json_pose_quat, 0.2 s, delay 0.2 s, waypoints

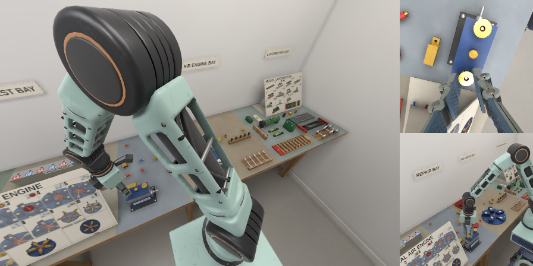R 326 313 137, -1 1 -100, -85 -53 0, 22. Base. Camera -6 104 714, 65 -27 -71, -38 -92 0
{"arm": {"position": [0.326, 0.313, 0.137], "rotation": [0.001, -0.875, 0.483, 0.005], "gripper": 0.022}, "base": [0.000, 0.000, 0.000]}

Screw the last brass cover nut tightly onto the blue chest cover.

{"arm": {"position": [0.328, 0.313, 0.136], "rotation": [-0.001, -0.877, 0.480, 0.005], "gripper": 0.015}, "base": [0.000, -0.001, 0.000]}
